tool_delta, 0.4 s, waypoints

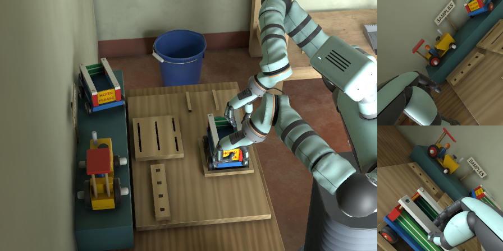R 138 1190 1356, 0 100 -1, -99 0 -12, 11, tips 13 26 104, 17 49 106, 4 49 106. L 100 1127 1128, 1 100 0, 99 -1 12, 40, tips 13 -3 105, 13 -75 106, 6 -37 62. Base. Camera 1339, 0 66 75, 100 0 0

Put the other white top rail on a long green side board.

R500502510499501499489t501513496i500490497m500495498 L500500500500500500499t500500500i500500500m500500500 B499500500
